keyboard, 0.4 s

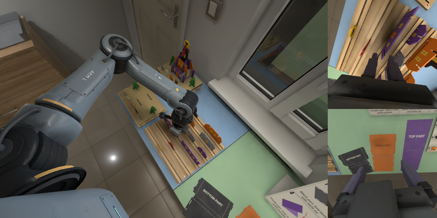R 415 583 -205, 0 100 0, 68 0 -74, 94. L 71 722 232, 0 100 0, 58 0 82, 28. Base. Head 47 63. Camera 837, 0 89 46, 100 0 0

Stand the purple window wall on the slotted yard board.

L> d51 f6 s69 e14
